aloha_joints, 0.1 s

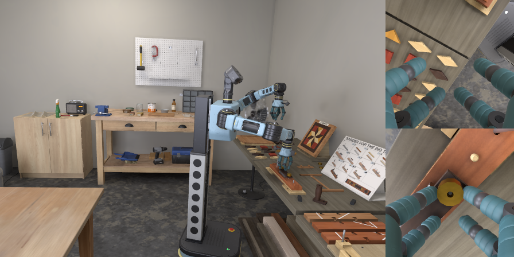R joints 84 21 -99 93 -97 79 -164, 452 -33 73, 0 0 -100, 55 84 0, 23, tips 19 -19 131, 19 20 131, -19 18 131, -19 -18 131. L joints 121 63 -92 113 114 -107 100, 393 251 347, 0 -1 -100, -69 -73 0, 48, tips 19 32 131, 19 -32 131, -19 -13 131, -19 12 131. Torso joints 680. Base. Camera 236 -1767 660, -22 95 -21, 97 23 4
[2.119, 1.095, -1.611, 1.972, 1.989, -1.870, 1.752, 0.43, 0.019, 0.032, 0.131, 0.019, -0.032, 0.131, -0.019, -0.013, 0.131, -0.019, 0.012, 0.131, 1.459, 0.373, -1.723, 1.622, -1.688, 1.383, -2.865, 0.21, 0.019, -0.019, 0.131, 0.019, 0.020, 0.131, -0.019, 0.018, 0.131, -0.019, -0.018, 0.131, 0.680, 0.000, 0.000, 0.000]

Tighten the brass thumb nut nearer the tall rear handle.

[2.119, 1.095, -1.611, 1.972, 1.989, -1.870, 1.752, 0.43, 0.019, 0.032, 0.131, 0.019, -0.032, 0.131, -0.019, -0.013, 0.131, -0.019, 0.013, 0.130, 1.458, 0.373, -1.723, 1.621, -1.688, 1.383, -2.865, 0.21, 0.019, -0.020, 0.131, 0.019, 0.021, 0.132, -0.019, 0.013, 0.131, -0.019, -0.013, 0.131, 0.680, 0.000, 0.000, 0.000]
